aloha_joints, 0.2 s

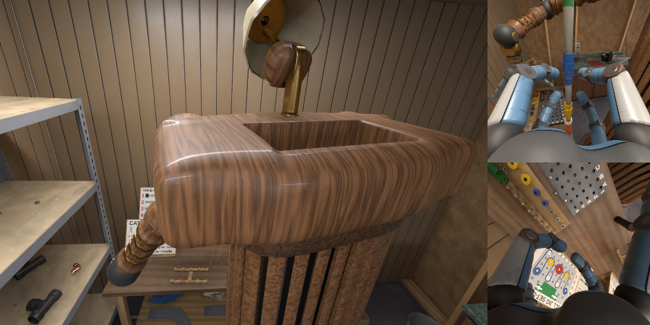R joints 63 83 -114 116 72 -72 -27, 565 -313 344, 0 0 -100, 10 100 0, 17, tips 0 -18 163, 146 0 157, 0 18 163, -146 0 157. L joints 68 34 -90 111 123 -82 62, 445 -5 552, -43 -90 0, -64 30 71, 56, tips 0 38 178, 38 0 179, 0 -37 179, -37 0 179. Torso joints 713. Base. Camera -453 298 1127, 86 -33 -39, -33 -94 5
[1.192, 0.586, -1.575, 1.929, 2.141, -1.433, 1.083, 0.29, 0.000, 0.038, 0.178, 0.038, 0.000, 0.179, 0.000, -0.037, 0.179, -0.037, 0.000, 0.179, 1.101, 1.442, -1.984, 2.020, 1.259, -1.261, -0.480, 0.09, 0.000, -0.018, 0.163, 0.146, 0.000, 0.157, 0.000, 0.018, 0.163, -0.146, 0.000, 0.157, 0.713, 0.000, 0.000, 0.000]

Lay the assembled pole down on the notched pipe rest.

[1.190, 0.589, -1.572, 1.937, 2.143, -1.429, 1.090, 0.29, 0.000, 0.039, 0.178, 0.038, 0.000, 0.179, 0.000, -0.038, 0.179, -0.037, 0.000, 0.179, 1.104, 1.444, -1.980, 2.026, 1.262, -1.265, -0.479, 0.09, 0.000, -0.018, 0.163, 0.146, 0.000, 0.157, 0.000, 0.019, 0.163, -0.146, 0.000, 0.157, 0.687, 0.000, 0.000, 0.000]
